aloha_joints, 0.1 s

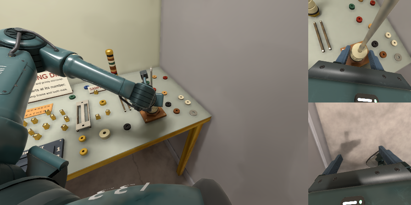R joints 2 21 -129 21 13 2 -122, -32 -372 320, -19 -5 -98, -81 58 13, 110. L joints 104 44 -119 126 -139 77 107, 493 194 905, 69 16 -71, 22 -97 0, 55. Torso joints 339. Base. Head 21 42. Camera 107 30 1274, 69 27 -67, 36 -93 0
[1.820, 0.767, -2.079, 2.195, -2.425, 1.340, 1.870, 0.50, 0.041, 0.362, -2.245, 0.358, 0.228, 0.032, -2.128, 1.00, 0.339, 0.000, 0.000, 0.000, 0.373, 0.733]

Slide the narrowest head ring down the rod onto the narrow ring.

[1.844, 0.779, -2.058, 2.264, -2.398, 1.394, 1.886, 0.50, 0.041, 0.361, -2.245, 0.357, 0.229, 0.033, -2.128, 1.00, 0.340, 0.000, 0.000, 0.000, 0.372, 0.731]
